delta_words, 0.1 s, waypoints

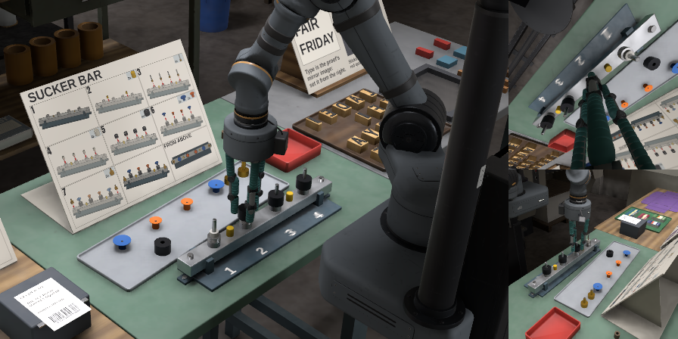R 33 958 1383, 1 100 0, -68 1 -73, 31. Camera 1046, 3 53 85, 100 -5 0

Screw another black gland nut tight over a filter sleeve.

R down 1 tipaway 0 close 8
